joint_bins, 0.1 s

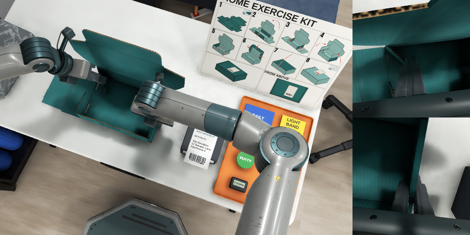R joints 77 9 -99 93 -104 80 -93, 542 53 757, 0 0 -100, -1 -100 0, 9. L joints 69 59 -81 111 77 -61 54, 604 263 827, 24 -33 -91, 1 -94 34, 0. Torso joints 673. Base. Camera 317 -93 1767, 25 9 -96, 33 -94 0

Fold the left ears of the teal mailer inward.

128 128 128 128 128 128 128 0 128 133 131 119 144 121 115 0 128 128 128 128
